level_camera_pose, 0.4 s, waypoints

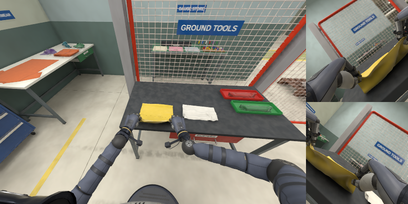R 125 584 403, -13 72 68, -14 -69 71, 0, tips 18 39 125, 22 50 126, 6 49 126, -13 47 122, -27 49 109. L -92 584 419, 23 72 65, -23 69 -68, 0, tips 15 -42 124, 21 -50 126, 5 -48 126, -12 -47 122, -28 -49 110. Base. Head 5 45. Camera 1510, 0 71 71, 100 0 0
R531646351487572568486431571000t500500500i500500500m500500500r500500500l500500500 L477646355523572565477569432000t500500500i500500500m500500500r500500500l500500500 B500500500 E500500

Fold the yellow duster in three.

R532643360489584554484445582000t502536481i497478489m499488493r500501500 L478643364518584552473555421000t505466481i498520490m500511493l500499500
